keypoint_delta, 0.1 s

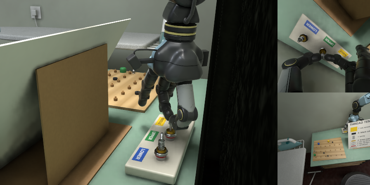R 75 250 523, -2 100 6, -30 -6 95, 8, tips 0 -19 158, 30 106 171, 0 13 160, -30 106 171. Camera 1077, 1 34 94, 100 -2 0

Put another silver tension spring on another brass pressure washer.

R500505500498500508503501492t500502499i500500499m500496498r500500500
